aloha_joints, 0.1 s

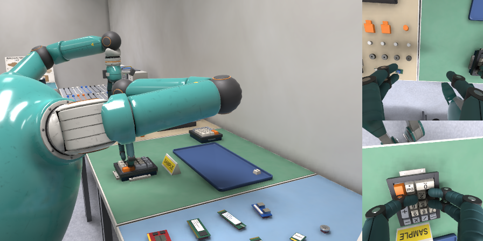R joints 117 55 -73 139 90 -83 49, 330 -47 36, 7 12 -99, 46 88 14, 17, tips 0 -17 129, 12 18 131, -12 17 130. L joints 130 75 -73 108 -69 99 -49, 472 186 172, 1 0 -100, -41 -91 0, 97, tips 0 58 145, 12 -57 146, -12 -57 147. Torso joints 342. Base. Camera -238 -799 417, 71 65 -26, 67 -74 -3
[2.262, 1.306, -1.275, 1.893, -1.202, 1.722, -0.860, 0.77, 0.000, 0.058, 0.145, 0.012, -0.057, 0.146, -0.012, -0.057, 0.147, 2.039, 0.966, -1.265, 2.433, 1.569, -1.440, 0.849, 0.13, 0.000, -0.017, 0.129, 0.012, 0.018, 0.131, -0.012, 0.017, 0.130, 0.342, 0.000, 0.000, 0.000]

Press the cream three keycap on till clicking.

[2.262, 1.304, -1.276, 1.887, -1.202, 1.724, -0.864, 0.78, 0.000, 0.058, 0.146, 0.012, -0.057, 0.146, -0.012, -0.057, 0.147, 2.006, 0.969, -1.286, 2.445, 1.513, -1.417, 0.853, 0.24, 0.000, -0.030, 0.139, 0.012, 0.018, 0.131, -0.012, 0.017, 0.130, 0.342, 0.000, 0.000, 0.000]
